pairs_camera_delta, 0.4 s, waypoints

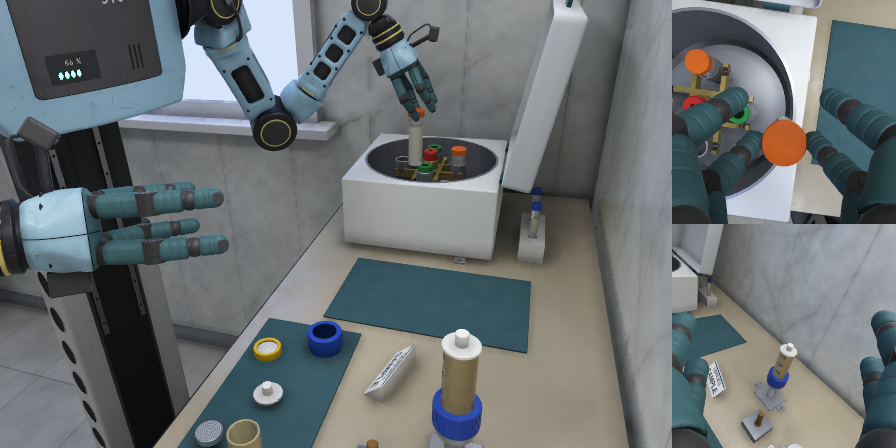R -126 -9 475, 91 -13 40, 41 11 -91, 112, tips 19 -66 131, 19 66 131, -19 66 131, -19 -66 131. L 174 -237 1061, 50 81 30, -21 45 -87, 46, tips 19 31 131, 19 -31 132, -19 -22 134, -19 23 134. Base. Camera 602, -5 -89 -45

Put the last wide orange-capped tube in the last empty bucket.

R: position x=+0 y=+0 z=+0 rotation rx=+0.1 ry=+0.0 rz=+0.1 | L: position x=-43 y=-39 z=+138 rotation rx=-0.8 ry=-22.7 rz=-11.6 grip=-1 thumb thumb_x=+0 thumb_y=+0 thumb_z=+0 index index_x=+0 index_y=+0 index_z=+0 middle middle_x=+0 middle_y=+11 middle_z=-3 ring ring_x=+0 ring_y=-11 ring_z=-3
